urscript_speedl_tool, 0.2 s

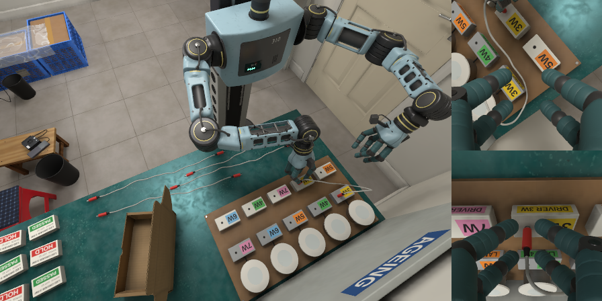R 288 742 288, 16 93 -32, 90 0 44, 14, tips 19 -15 131, 19 15 131, -19 16 132, -19 -16 131. L 471 628 330, -40 90 -17, 23 28 93, 27, tips 19 22 131, 19 -22 131, -19 -22 131, -19 22 131. Base. Camera 816, 2 88 47, 100 -2 0

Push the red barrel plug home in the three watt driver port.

speedl(in_tool([0.000, 0.000, 0.000, 0.00, 0.00, 0.00]), a=5) # right
rq_move(222) # right
set_thumb([0.000, 0.000, 0.000]) # right
set_index([0.000, 0.000, 0.000]) # right
set_middle([0.000, 0.000, 0.000]) # right
set_ring([0.000, 0.006, 0.000]) # right
speedl(in_tool([0.000, 0.000, 0.000, 0.00, 0.00, 0.00]), a=5) # left
rq_move(192) # left
set_thumb([0.000, 0.000, 0.000]) # left
set_index([0.000, 0.000, 0.000]) # left
set_middle([0.000, 0.000, 0.000]) # left
set_ring([0.000, 0.000, 0.000]) # left
set_base([0.000, 0.000, 0.00])
